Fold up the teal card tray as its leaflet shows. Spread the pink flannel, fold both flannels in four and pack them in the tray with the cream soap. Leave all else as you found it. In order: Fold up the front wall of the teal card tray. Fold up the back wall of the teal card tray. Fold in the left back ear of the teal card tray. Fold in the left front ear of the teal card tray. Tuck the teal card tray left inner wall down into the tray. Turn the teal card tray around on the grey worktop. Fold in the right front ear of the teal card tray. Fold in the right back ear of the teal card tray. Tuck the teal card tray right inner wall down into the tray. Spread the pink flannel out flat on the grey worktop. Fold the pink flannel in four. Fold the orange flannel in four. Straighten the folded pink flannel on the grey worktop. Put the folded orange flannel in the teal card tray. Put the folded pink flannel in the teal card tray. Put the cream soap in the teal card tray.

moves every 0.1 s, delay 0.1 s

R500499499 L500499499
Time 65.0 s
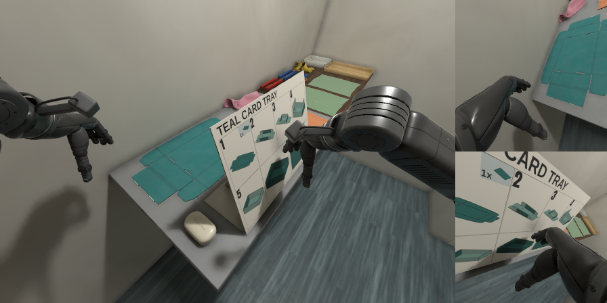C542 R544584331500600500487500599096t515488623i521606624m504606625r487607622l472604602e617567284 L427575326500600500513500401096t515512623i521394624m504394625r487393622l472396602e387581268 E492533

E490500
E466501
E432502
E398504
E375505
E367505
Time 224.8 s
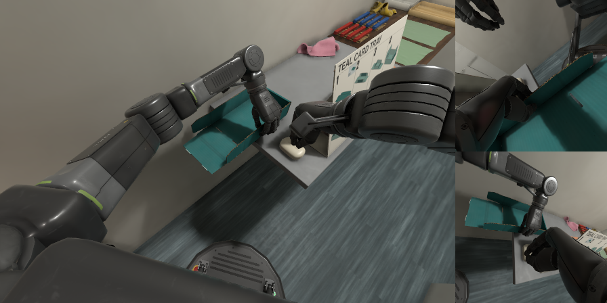C556 R539587314500600499481500598000t514543623i522552625m504552625r487551622l473553609e619552269 L525623353500600500439500579000t515457622i521445625m503446623r487446622l473446609e458576322 E514552

L499504499
hold
hold
Lm502511493r501501500
Lt500484493i499512495m501506497
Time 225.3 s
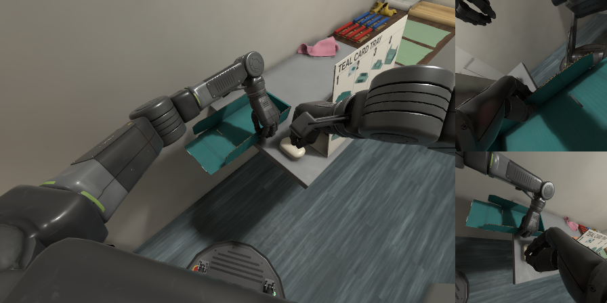C556 R539587314500600499481500598000t514543623i522552625m504552625r487551622l473553609e619552269 L525627353500600500440500580000t515457622i521445625m503446623r487446622l473446609e459578322 E514552

Rt501503500i499496499 Lt499500500i500501500m500501500r499500500
Lt500501500i500499500m500499500r499499500l500499500
L499499499500501500500t500501500i500498500m500498500r500498500l500498500
Rt501503499i499497499 Lt500501499i500498499m500498499r500497500l500497500
Rm500499500 Lt500502500i500498500m500497500r500497500l500496500
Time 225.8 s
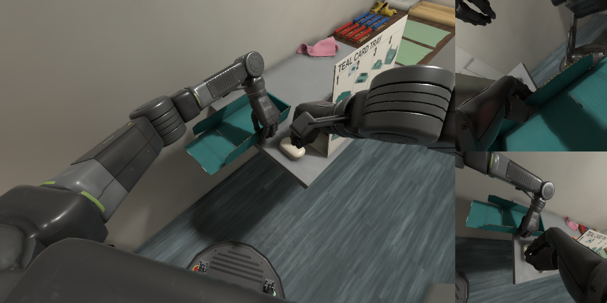C556 R539587314500600499481500598000t514543624i522552626m504552625r487551622l473553609e619553269 L525627353500600500441500580002t515460623i521442625m502444624r487445622l473445609e459578322 E514552

Lt500510501i500493500m500493501r500491500l499490500
Rt501502499 Lm501493502r500491500l499490500
Lt500508501r501493500l500492500
Ri500497499 Lt500504501
L499497499t500503500i500499500m501498500l500498500
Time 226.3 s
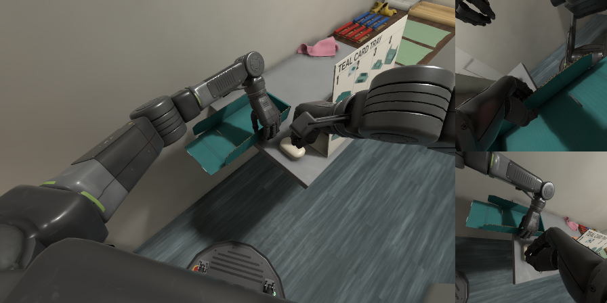C556 R539587314500600499481500598000t514543624i521552626m504552625r487551622l473553609e619553269 L525627353500600500441500581019t515469624i521436625m503436625r487435622l473434609e459577322 E514552

L499493499t500502500r500499500
L499487500t500503500i500497500m500497500r500498500l500497500e497492503
L499481500500499500500
L498474499500497500500t500504500i500497500m500497500r500497500l500497500
L497467498500494500500
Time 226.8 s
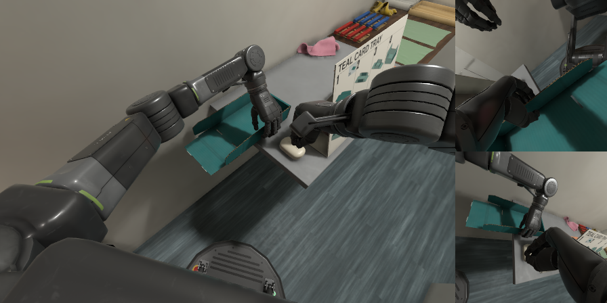C556 R539587314500600499481500598000t514543624i522552626m504552625r487551622l473553609e619552269 L525622353499600500440500580025t515473624i521433625m504433625r488433622l473430609e458575323 E514552

L495467498500490499500t500503500i500498500m500497500r500497500l500497500
L493474498500487499500
L492483498499486498500i500498500
L491489498498485497500
L490493497498485496500t500501500m500499500r500499500
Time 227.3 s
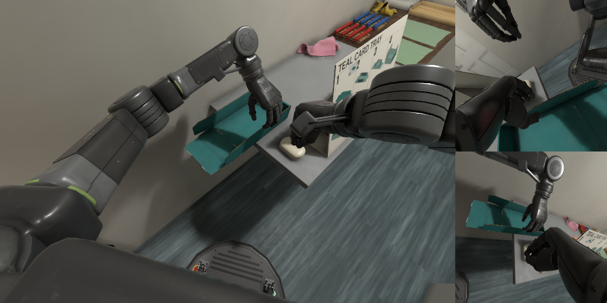C556 R539586314500600500481500598000t514543624i522552626m504552625r487551622l473553609e619552269 L523609352501600500426501568032t515476624i521430625m504430625r488429622l473427609e449573324 E514552

L488494497498484496500
L487495496498484496500i500499500l500499500
L487496497498484496500e468507494
R498500503501499500500 L486496496499484496500t500501500m500499500r500499500
R495503512502497500500 L486496496499484496500
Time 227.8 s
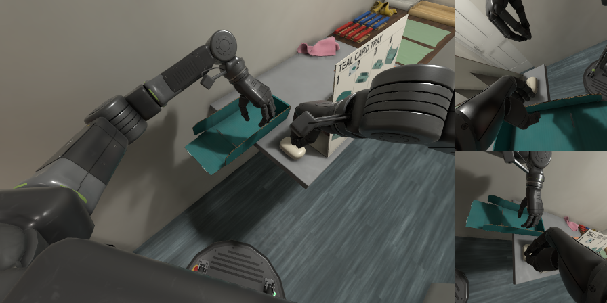C556 R539586314500600499481500598000t514543624i522552626m504552625r487551622l473553609e619552269 L518607351508600498411508545033t515477624i521429625m504429625r488428622l473426609e435578322 E514552

R492506523503495501500 L485497496498484496500t500501500l499499500
R488510534505493501500 L485498496498484496500
R487513541507491502500 L484497497498484496500t500501500i500499500m500499500r500499500
R486515544507490502500 L484497496499484496500l500499500
R488515544507491502500e489512510 L484497497499484496500t500501500
